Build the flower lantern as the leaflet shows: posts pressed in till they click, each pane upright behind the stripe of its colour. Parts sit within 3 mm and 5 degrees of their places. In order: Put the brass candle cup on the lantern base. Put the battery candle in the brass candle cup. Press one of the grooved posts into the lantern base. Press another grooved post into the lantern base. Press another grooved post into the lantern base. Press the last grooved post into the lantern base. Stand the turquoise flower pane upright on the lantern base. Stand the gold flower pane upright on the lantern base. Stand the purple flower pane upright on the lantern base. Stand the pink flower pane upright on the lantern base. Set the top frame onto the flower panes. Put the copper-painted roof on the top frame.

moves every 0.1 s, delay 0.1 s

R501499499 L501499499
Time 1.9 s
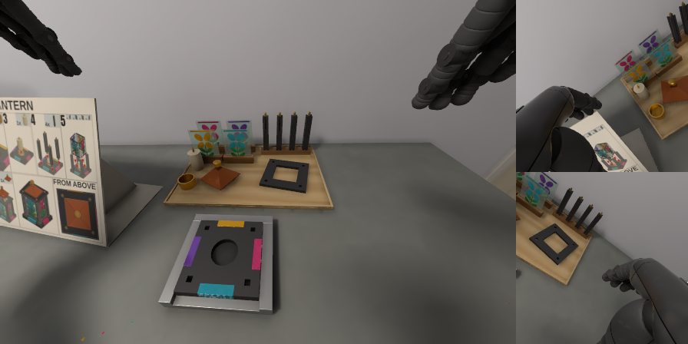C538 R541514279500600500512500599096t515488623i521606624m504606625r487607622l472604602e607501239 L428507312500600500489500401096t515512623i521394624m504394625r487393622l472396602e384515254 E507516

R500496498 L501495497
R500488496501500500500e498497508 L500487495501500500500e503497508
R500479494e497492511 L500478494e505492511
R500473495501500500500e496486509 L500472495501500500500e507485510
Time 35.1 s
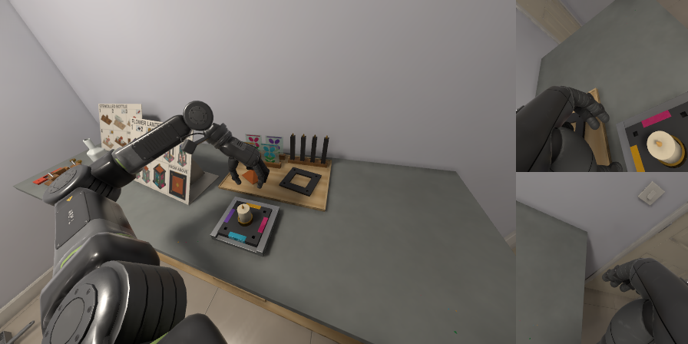C538 R584524267500600500569500572096t515488623i521606624m504606625r487607622l472604602e611519199 L485585346500600500402500522050t515486624i524420626m506421625r490460566l479461559e398558318 E544531

hold
Lt500505501i498494501m500508497
Lt500514502i496485501m499525483
Lt500521500i493481500m500534463
Lt500521498i494482498m501525457
Li495489497m501511468
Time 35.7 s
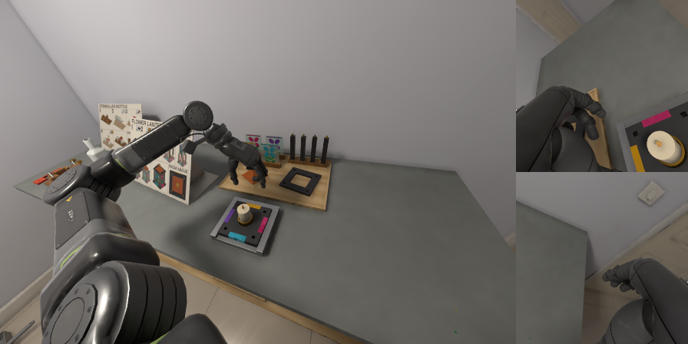C538 R584524267500600500569500572096t515488623i521606624m504606625r487607622l472604602e611519199 L485585346500600500402500522056t515495626i521409627m505439615r490460566l479461559e398558318 E544531

Lm501502488
Lm500500495
hold
L501497501500499500500t500496501i500504501
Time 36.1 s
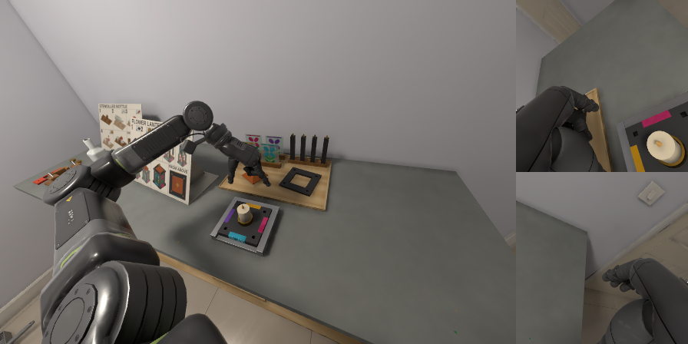C538 R584524267500600500569500572096t515488623i521606624m504606625r487607622l472604602e611519199 L485585346500600500402500522071t515512623i515395624m506457577r490460566l479461559e398558318 E544531

L504491506500495500500t500491501i500510501
L510487514500490500500t500487501i500511501
L518486527501483500500t500487500i500513500
L524487537501478500500t500488500i500513500
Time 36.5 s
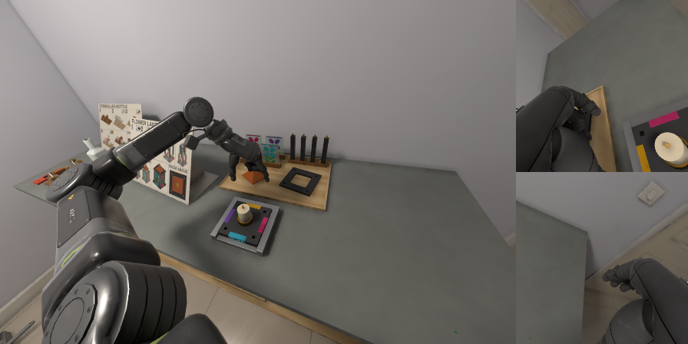C538 R584524267500600500569500572096t515488623i521606624m504606625r487607622l472604602e611519199 L487583350500600500401500515058t515503624i515404625m506456575r490460566l479461559e400557320 E544531

L527489543500476500500t500488500i500513500
L528491545500475500500t500486500i500513500
L529492547501474500500t500488500i500512500e529484520
Re499498499 L529493547501474500500t500490500i500505500e530482518
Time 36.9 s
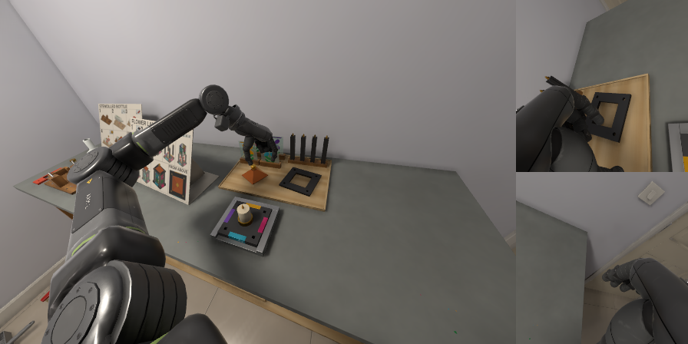C538 R584524267500600500569500572096t515488623i521606624m504606625r487607622l472604602e611519199 L496579364500600499401500486038t515490624i515418625m506456575r490460566l479461559e409552328 E544531

L529494546501474500500t500498500i500504500
L529495546501474500500t500498500
L529494547502474500500t500501500i500501500
L528496547502474500500t500495499i500506499m500500498r500500499l500499499
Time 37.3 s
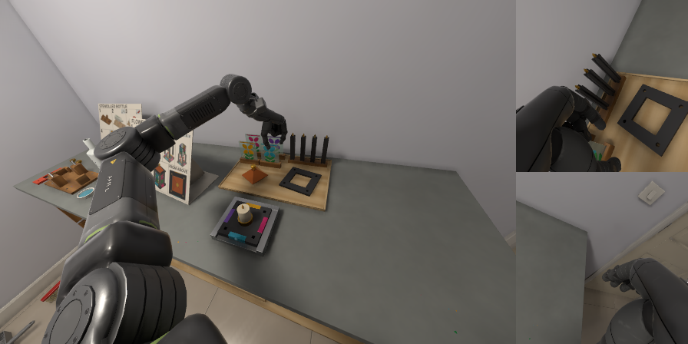C538 R584524267500600500569500572096t515488623i521606624m504606625r487607622l472604602e610518199 L509576387500600499415499447023t515480624i515427625m506456575r490460566l479461559e424545336 E544531

L528497546501474500500t500499500i499500500m500500499r499500500l500499500e549486513
L528498545501475500500t500495499i500505499r500500499e553486510
L527499543501476500500t500500501i500498500m500500501r500500501e557489507
L524503538502478500500l501501501
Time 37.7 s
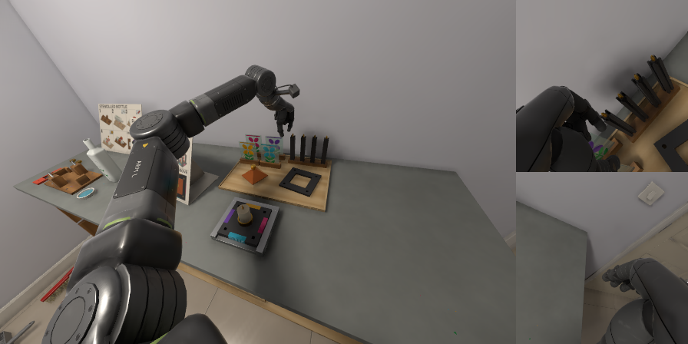C538 R584524267500600500569500572096t515488623i521606624m504606625r487607622l472604602e610518199 L521576406500600499439499420019t515477624i515430625m506456573r490460566l478460559e444540341 E544531

L517506526502483500500i500498501
L509507515501489500500t500501500
L503504506501494500500
hold
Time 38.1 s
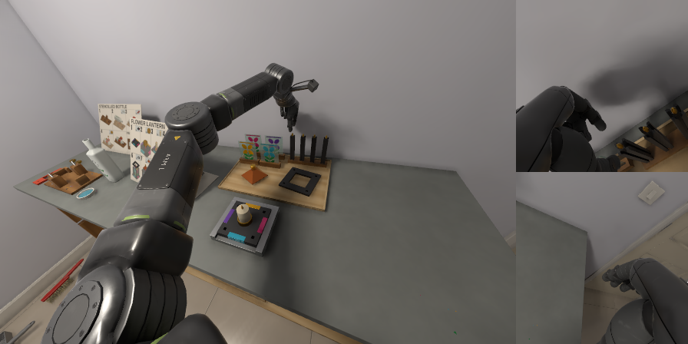C538 R584524267500600500569500572096t515488623i521606624m504606625r487607622l472604602e610518199 L528578418500600499461500408020t515478625i515428626m506456574r490460566l479461560e461539342 E544531

hold
hold
L500507498
L500515497
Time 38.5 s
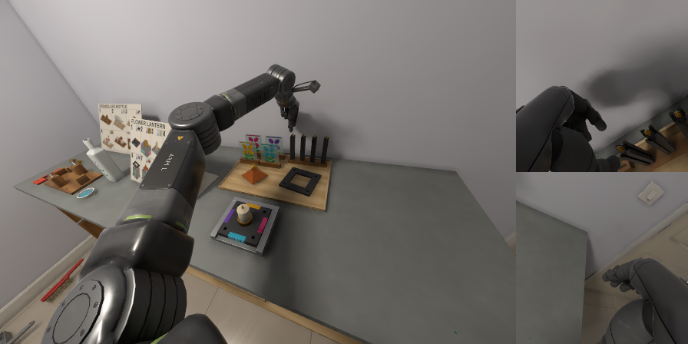C538 R584524267500600500569500572096t515488623i521606624m504606625r487607622l472604602e610518199 L528578419500600500463500407020t515478625i515428626m506456574r490460566l479461560e462539342 E544531

L499523497
L499526497500499500500
L499525498
L500519498
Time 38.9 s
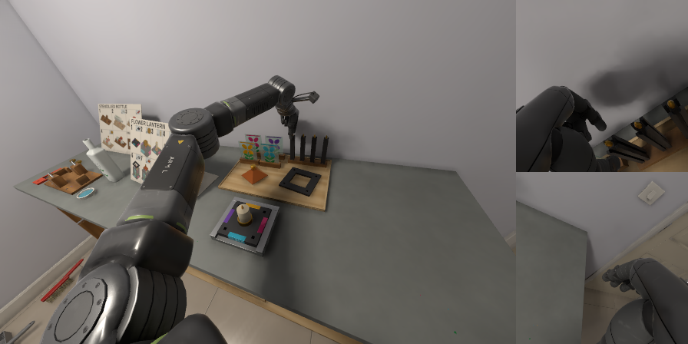C538 R584524267500600500569500572096t515488623i521606624m504606625r487607622l472604602e610518199 L528587418500600500463500407020t515478625i515429626m506456574r490460566l479461560e460543343 E544531

L500510498
hold
hold
hold
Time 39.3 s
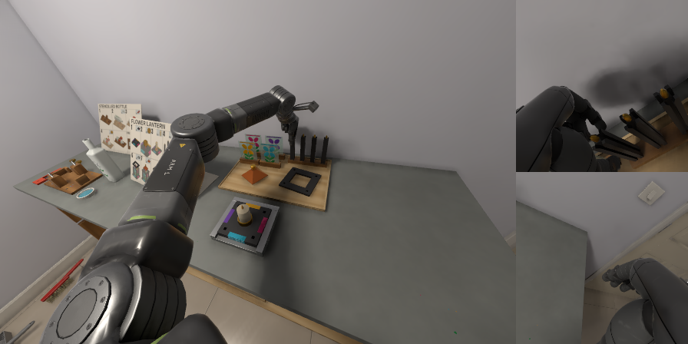C538 R584524267500600500569500572096t515488623i521606624m504606625r487607622l472604602e610518199 L528593418500600500463500407020t515478625i515429626m506456574r490460566l479461560e459545344 E544531

hold
hold
L499498499
hold
hold
L500498498
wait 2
Lt500494500i500506500
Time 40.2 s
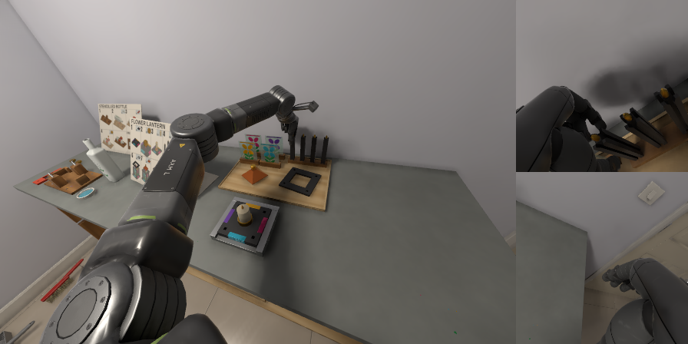C538 R584524267500600500569500572096t515488623i521606624m504606625r487607622l472604602e610518199 L528593418500600500463500407020t515478625i515429626m506456574r490460566l479461560e459545344 E544531

hold
Lt500494500i500506500
Lt500495500i500506500
Lt500495500i500506500
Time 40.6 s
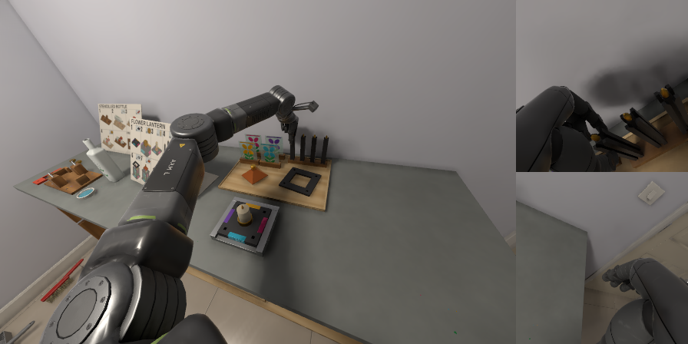C538 R584524267500600500569500572096t515488623i521606624m504606625r487607622l472604602e610518199 L528593418500600500463500407011t515472625i516435626m506456574r490460566l479461560e459545344 E544531

Lt500495500i500506500
Lt500495500i501507500
Lt500496498i501505498r500500499l500500499
Lt501490497i502511496m500500498r500500497l500500498
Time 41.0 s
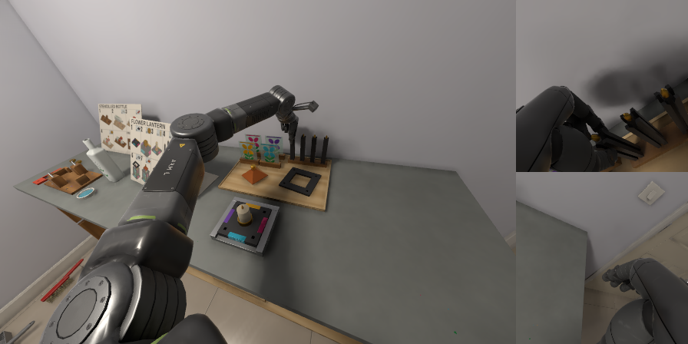C538 R584524267500600500569500572096t515488623i521606624m504606625r487607622l472604602e610518199 L528593418500600500463500407006t515469625i516439627m506456574r490460566l479461560e459545344 E544531

Lt502483494i503517493m500500497l501500497
Lt502481493i503517493m500500497r500500497
L500497498t502480493i503518493m500500497r500500497l501500497
L500492498i502519493m500500497r500500497e502494499
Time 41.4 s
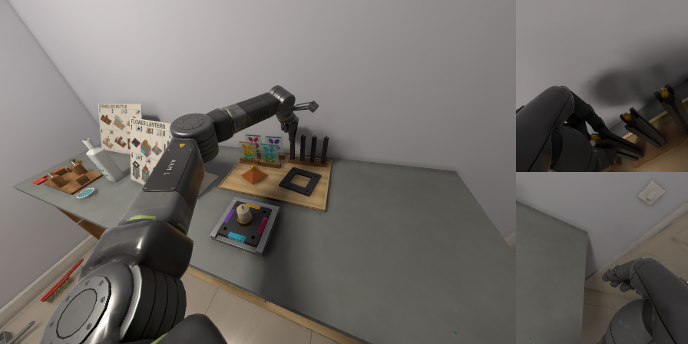C538 R584524267500600500569500572096t515488623i521606624m504606625r487607622l472604602e610518199 L528593418500600500463500407004t515467624i517441625m506456571r490460563l479461557e459545344 E544531

L500482498m500500497r500500497l500500497
L499473497500501500500m500500497r500500497
L497468494500503500500
L489469484500508500500i503520492m500500497r500499497l500499498
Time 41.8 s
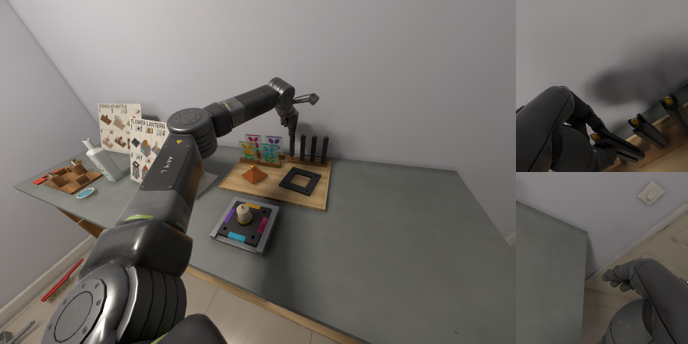C538 R584524267500600500569500572096t515488623i521606624m504606625r487607622l472604602e610518199 L528586418500600500462500407004t515467624i516441626m506456567r490461559l479461554e459542343 E544531

L477473469500515500500t503480493m500500497
Re500500501 L467478456500521500500e440498492
L462480448500524500500m500499498r500499499l500499499e435503486
L461482445500525500500e440510484
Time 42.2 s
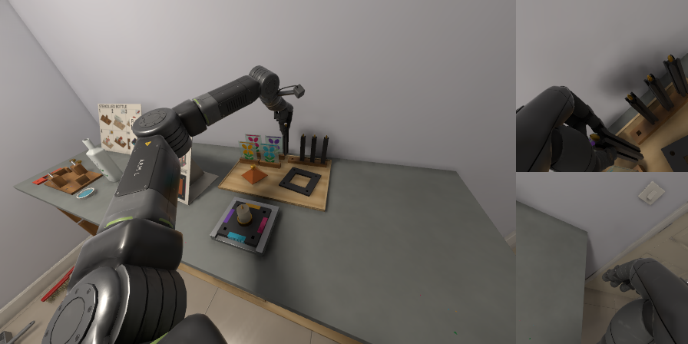C538 R584524267500600500569500572096t515488623i521606624m504606625r487607622l472604602e610518199 L518576404500600501442501418004t515467624i516441626m506456564r490460557l479460552e442540341 E544531

L460484444499525501500e445514481
L460485444499525501500m500500499r499499499l500499499e451515479
L460485443499526500500e455518478
L460486443499526500500e460520476
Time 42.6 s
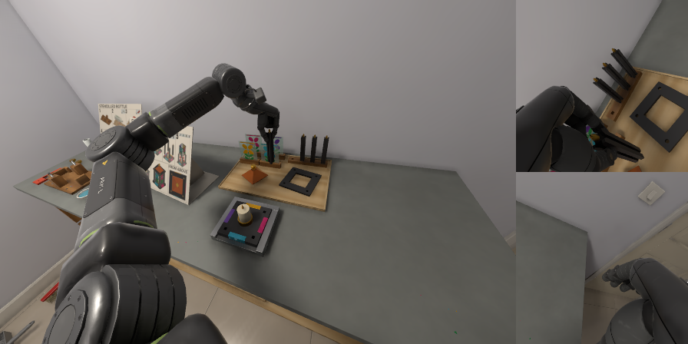C538 R584524267500600500569500572096t515488623i521606624m504606625r487607622l472604602e610518199 L501569382500600501418501443004t515467624i516441626m506455563r490459556l478459551e419544333 E544531

L460487443498525501500t502480493r500498500
L461490444498524501500
L461492446499524500500
L462496447499524500500
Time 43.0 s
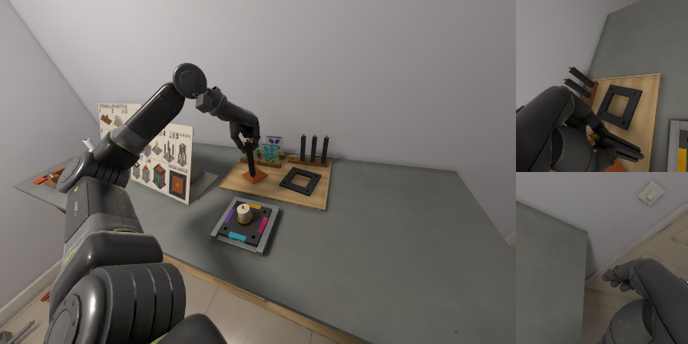C538 R584524267500600500569500572096t515488623i521606624m504606625r487607622l472604602e611518199 L485565359500600501403500475004t515467624i516441626m506455563r490457556l478458551e404553324 E544531

L463500448499523501500
L465506451499523501500e480525475
L467514454499522501500e483527475
L473525462499521501500e485526474
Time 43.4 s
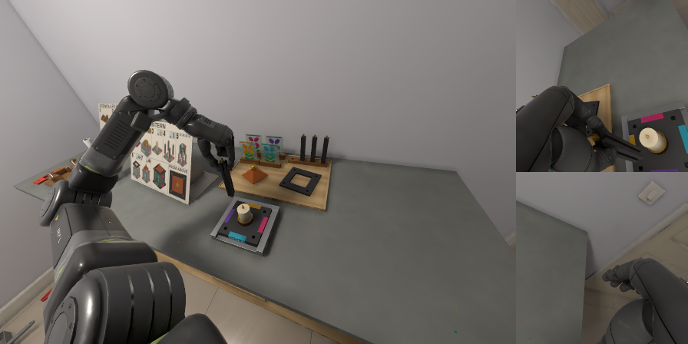C538 R584524267500600500569500572096t515488623i521606624m504606625r487607622l472604602e611518199 L470567339500600501400500507004t515467624i516441626m506455563r490457556l478459551e394563313 E544531

L480535471499519501500e487524474
L488537482498517500500
L495532491498513500500
L499521497499509500500
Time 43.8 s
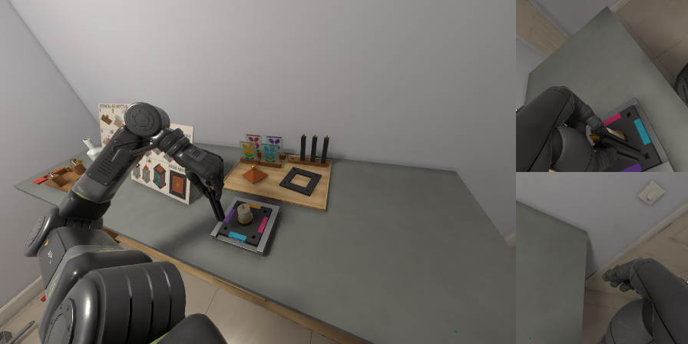C538 R584524267500600500569500572096t515488623i521606624m504606625r487607622l472604602e611518199 L463581329500600500405500533004t515467624i516441626m506455563r490457556l478459551e389573303 E544531

hold
hold
hold
hold
hold
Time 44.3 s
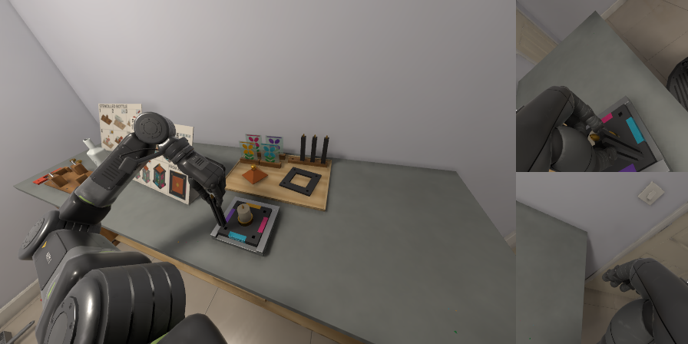C538 R584524267500600500569500572096t515488623i521606624m504606625r487607622l472604602e611518199 L463585329500600500407500538004t515467624i516441626m506455563r490457556l478459551e388573301 E544531

L501499500
hold
hold
L501499499
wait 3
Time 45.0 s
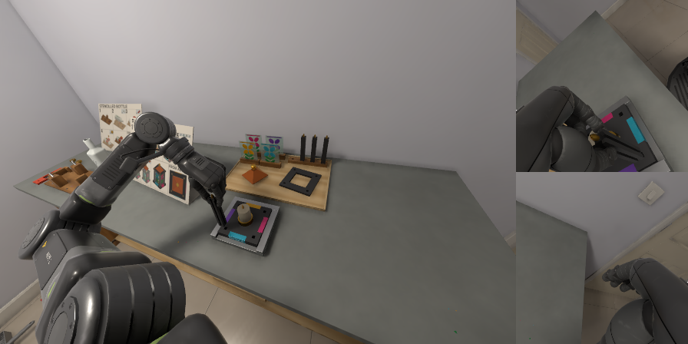C538 R584524267500600500569500572096t515488623i521606624m504606625r487607622l472604602e611518199 L463585329500600500407500538004t515467624i516441626m506455563r490457556l478459551e388573301 E544531

L501501499
L502503500499499499500
L502504500
L501504500
L500505499
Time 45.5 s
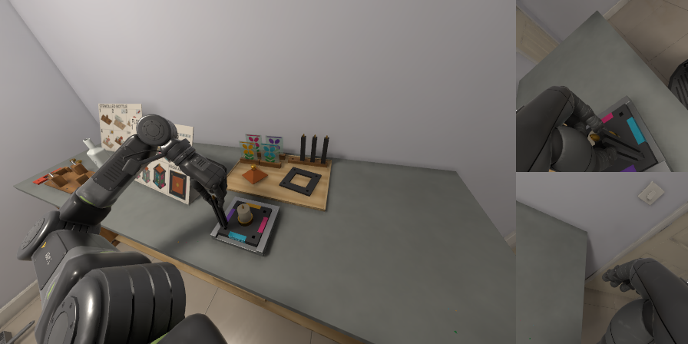C538 R584524267500600500569500572096t515488623i521606624m504606625r487607622l472604602e611518199 L463586329501600499407502537004t515467624i516441626m506455563r490457556l478459551e388573301 E544531

L500505499
L501504499
L501503499
L500502499
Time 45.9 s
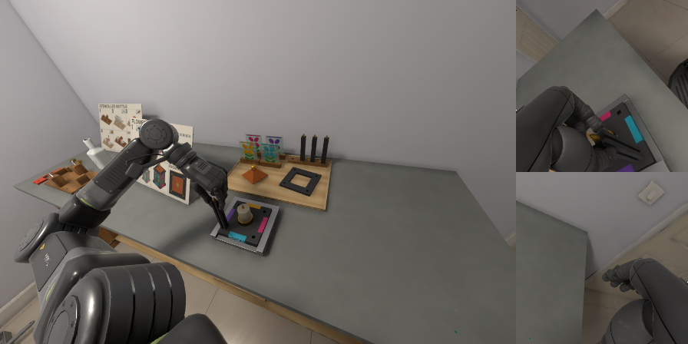C538 R584524267500600500569500572096t515488623i521606624m504606625r487607622l472604602e611518199 L463589329501600499407502537004t515467624i516441626m506455563r490457556l478459551e387574300 E544531

L500500499
hold
hold
L501501499500499500500
L501503499
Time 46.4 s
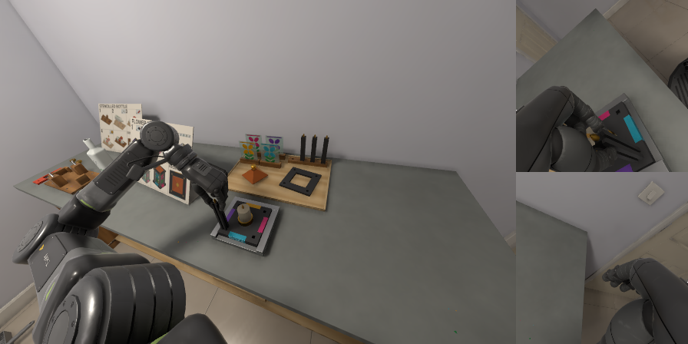C538 R584524267500600500569500572096t515488623i521606624m504606625r487607622l472604602e611518199 L463590329501600499407502537004t515467624i516441626m506455563r490457556l478459551e387574299 E544531

L500505499e500503498
L500507500e500504498
L500509500e500505497
L500510500
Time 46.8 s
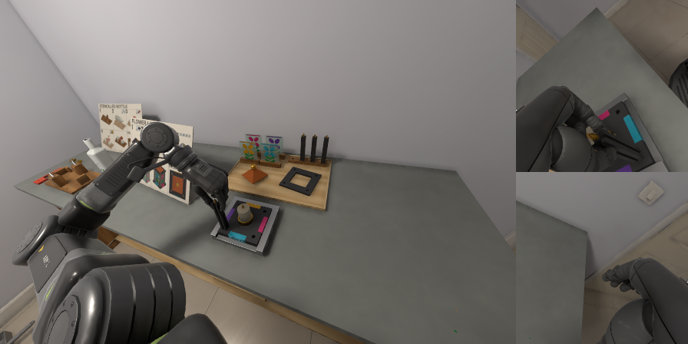C538 R584524267500600500569500572096t515488623i521606624m504606625r487607622l472604602e610518200 L463590329502600499407502536004t515467624i516441626m506455563r490457556l478459551e387575299 E544531

L500509500
L500507500
L500501500
L500496500
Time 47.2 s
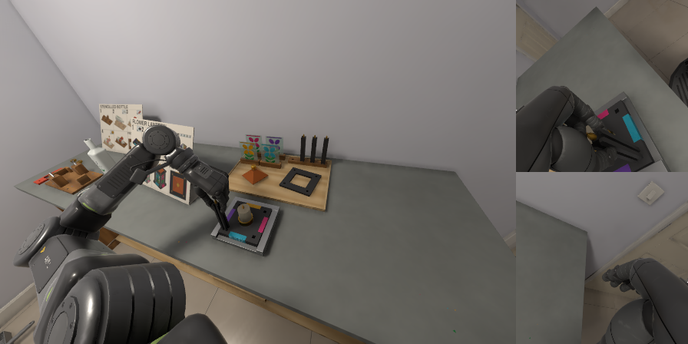C538 R584524267500600500569500572096t515488623i521606624m504606625r487607622l472604602e611518200 L463592329502600499407502536004t515467624i516441625m506455563r490457556l478459551e387576299 E544531

L501495500
hold
hold
hold
